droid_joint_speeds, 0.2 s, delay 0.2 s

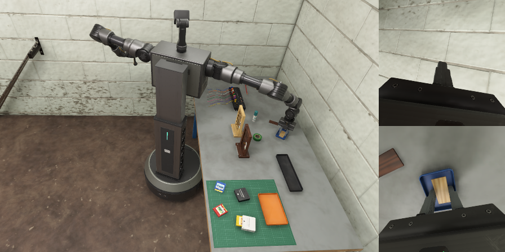R joints 83 102 -125 72 -50 14 -102, 139 -788 14, 1 0 -100, -24 -97 0, 32. L joints 3 102 -56 130 29 -31 82, 447 509 188, 87 1 -49, -1 100 0, 0. Torso joints 763. Base. Camera -1372 -513 1331, 69 20 -69, 34 -94 6

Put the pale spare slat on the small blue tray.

[0.18, 0.03, -0.06, -0.02, -0.12, -0.05, -0.08, 0.58, 0.00, 0.02, 0.00, 0.02, -0.01, -0.01, 0.01, 1.00, -0.007, 0.000, 0.000, 0.00]
